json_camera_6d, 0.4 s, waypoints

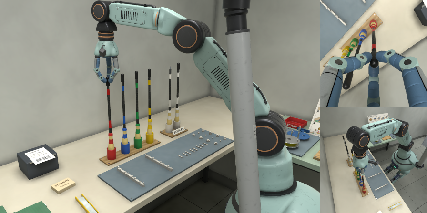R -206 -109 1060, -2 95 33, -88 -17 44, 8, tips 0 -11 146, 12 6 146, -10 6 146. Base. Camera 603, 1 -94 -33
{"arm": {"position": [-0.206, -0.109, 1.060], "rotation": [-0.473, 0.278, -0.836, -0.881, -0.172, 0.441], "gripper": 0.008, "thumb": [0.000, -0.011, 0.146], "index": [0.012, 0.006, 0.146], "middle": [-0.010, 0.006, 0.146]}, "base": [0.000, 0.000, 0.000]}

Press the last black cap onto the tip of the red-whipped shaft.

{"arm": {"position": [-0.205, -0.110, 1.060], "rotation": [-0.473, 0.279, -0.836, -0.881, -0.170, 0.442], "gripper": 0.010, "thumb": [0.000, -0.013, 0.146], "index": [0.014, 0.007, 0.146], "middle": [-0.013, 0.008, 0.146]}, "base": [0.000, 0.000, 0.000]}
